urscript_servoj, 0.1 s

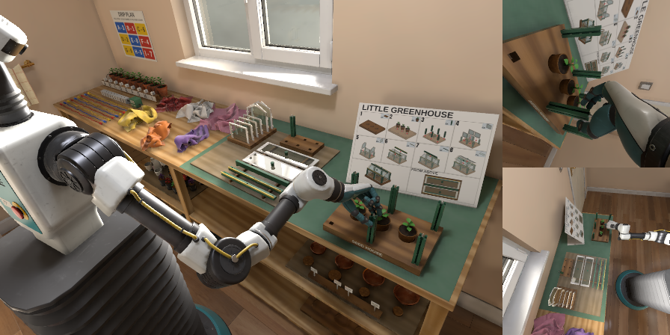R joints 5 45 84 -5 -56 5, 443 -648 883, -11 -72 -69, 99 -16 1, 30, tips 15 24 124, 24 69 125, 6 70 126, -10 41 61, -21 39 57. Torso joints 353. Base. Camera -243 -749 1555, 67 47 -58, 50 -86 -13
servoj([0.0865, 0.7834, 1.4641, -0.0864, -0.9691, 0.0951])
rq_move(175)
set_thumb([0.015, 0.024, 0.124])
set_index([0.024, 0.069, 0.125])
set_middle([0.006, 0.070, 0.126])
set_ring([-0.010, 0.041, 0.061])
set_little([-0.021, 0.039, 0.057])
set_torso([0.353])
set_base([0.000, 0.000, 0.0000])

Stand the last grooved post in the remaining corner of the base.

servoj([0.1168, 0.8085, 1.5170, -0.0514, -1.0550, 0.0741])
set_index([0.024, 0.069, 0.126])
set_middle([0.006, 0.069, 0.126])
set_ring([-0.010, 0.042, 0.064])
set_little([-0.021, 0.040, 0.060])
set_base([0.000, 0.000, -0.0003])
